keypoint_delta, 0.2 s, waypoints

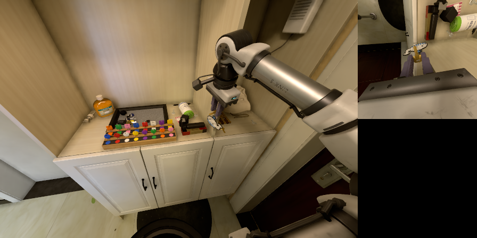R 144 259 386, 6 97 22, -39 -18 90, 21. Base. Head -12 38. Camera 460, 0 61 79, 100 0 0

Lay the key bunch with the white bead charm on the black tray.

R452493533490495518508503481 B500500500 E500500
